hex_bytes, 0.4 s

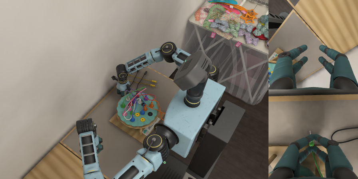R -63 1314 980, 3 100 -2, 60 0 80, 0, tips 19 -3 131, 19 7 133, -19 4 131, -19 -8 131. L -201 1131 507, 0 100 0, -98 0 -19, 30, tips 18 23 131, 19 -23 131, -19 -23 131, -19 23 131. Base. Camera 1360, 0 79 61, 100 0 0

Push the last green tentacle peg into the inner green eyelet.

7D683756F84C6F1AE8FEF80180E8058007ED7ED8007FF8028008087FF800800800800800800BC0800800800800800800800800800800800800800800800
